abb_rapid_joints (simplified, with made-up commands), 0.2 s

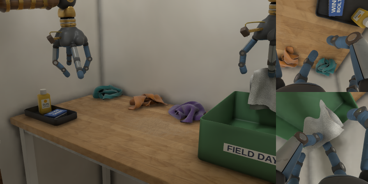R joints 23 17 -1 81 4 -86 -18, 683 -469 219, 21 -1 -98, 97 -7 21, 5, tips 0 -10 179, 85 0 180, -2 14 181, -84 0 180. L joints -56 -14 44 107 9 -92 -21, 488 229 186, 8 0 -100, -82 57 -7, 37, tips 0 28 179, 144 0 160, 0 -28 179, -144 0 159. Torso joints 722. Base. Camera -181 -481 339, 83 50 -25, 52 -86 0
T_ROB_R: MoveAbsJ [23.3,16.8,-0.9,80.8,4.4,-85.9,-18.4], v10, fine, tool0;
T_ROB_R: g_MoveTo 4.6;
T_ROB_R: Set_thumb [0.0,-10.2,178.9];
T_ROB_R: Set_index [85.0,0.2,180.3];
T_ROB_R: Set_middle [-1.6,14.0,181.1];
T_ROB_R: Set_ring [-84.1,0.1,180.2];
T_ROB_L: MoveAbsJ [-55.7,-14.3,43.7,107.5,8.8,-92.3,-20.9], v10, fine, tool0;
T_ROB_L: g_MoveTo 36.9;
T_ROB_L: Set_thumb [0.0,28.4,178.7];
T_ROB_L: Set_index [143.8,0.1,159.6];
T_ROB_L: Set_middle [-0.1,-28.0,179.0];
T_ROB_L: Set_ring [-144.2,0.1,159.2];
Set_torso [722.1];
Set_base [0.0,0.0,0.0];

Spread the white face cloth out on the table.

T_ROB_R: MoveAbsJ [23.4,17.3,-0.8,77.1,4.8,-82.1,-19.2], v150, fine, tool0;
T_ROB_R: g_MoveTo 0.0;
T_ROB_R: Set_thumb [0.0,-7.8,177.6];
T_ROB_R: Set_index [84.6,0.2,180.4];
T_ROB_R: Set_middle [0.2,10.0,179.0];
T_ROB_R: Set_ring [-84.3,0.1,180.2];
T_ROB_L: g_MoveTo 36.7;
T_ROB_L: Set_thumb [0.0,28.9,179.3];
T_ROB_L: Set_index [146.5,0.1,157.0];
T_ROB_L: Set_middle [0.0,-27.9,179.0];
T_ROB_L: Set_ring [-146.3,0.1,157.2];
Set_base [0.0,0.2,0.0];
